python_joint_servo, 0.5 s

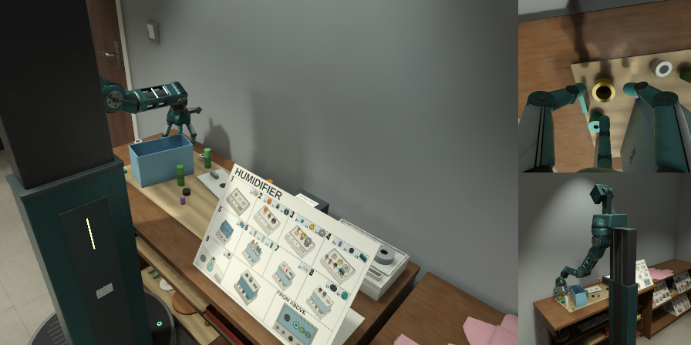R joints 85 33 52 34 -62 121, 179 -513 59, 0 0 -100, -81 58 0, 66, tips 0 -41 153, 36 21 153, -36 21 153. Torso joints 758. Base. Camera -969 225 752, 59 -62 -52, -70 -71 5
arm.servo_j([1.483, 0.577, 0.916, 0.590, -1.075, 2.106])
arm.gripper.move(0.066)
arm.move_thumb(0.000, -0.041, 0.153)
arm.move_index(0.036, 0.021, 0.153)
arm.move_middle(-0.036, 0.021, 0.153)
torso.move(0.758)
base.move(0.000, 0.000, 0.000)

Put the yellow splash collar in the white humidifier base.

arm.servo_j([1.482, 0.584, 0.877, 0.599, -1.047, 2.083])
arm.move_index(0.036, 0.020, 0.153)
